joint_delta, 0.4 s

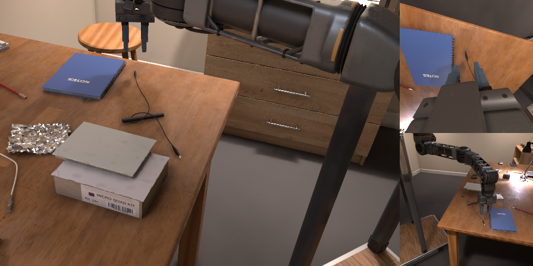R joints 60 89 97 47 -94 -84 4, 412 -720 88, 0 0 -100, -94 35 0, 36. Torso joints 225. Camera 814 230 553, -45 -68 -58, -86 50 9

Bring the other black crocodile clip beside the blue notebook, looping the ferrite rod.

R500503497499499495500504
